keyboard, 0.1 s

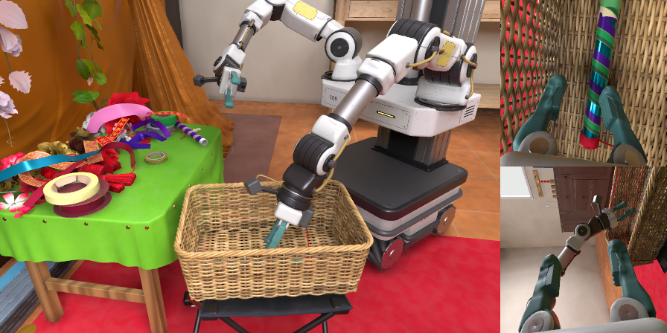R -49 266 918, 13 9 -99, -28 96 5, 50. L 36 466 564, -41 89 -22, 9 28 96, 36. Camera 847, -1 46 89, 100 1 0

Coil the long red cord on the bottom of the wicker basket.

L> d4 r21 w9 k4 e3 j1
